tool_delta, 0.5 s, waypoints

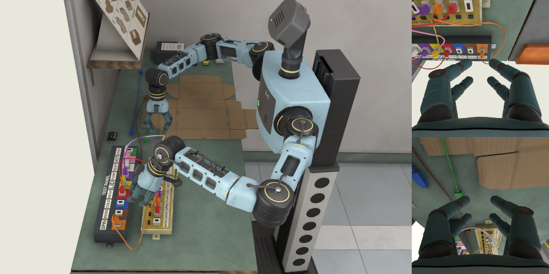R -151 1112 1377, 1 98 -20, 100 -2 -4, 34, tips 19 -25 131, 19 25 131, -19 25 131, -19 -25 131. L -169 978 894, -46 89 7, -3 6 -100, 27, tips 19 22 131, 19 -22 131, -19 -21 131, -19 21 131. Base. Camera 1173, 2 64 77, 100 -4 0

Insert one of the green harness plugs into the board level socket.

R499496504500499493501i500501500m500500500r500500500 L659434435492537497499t500500500i500499500m500500500r500501500 B500500500
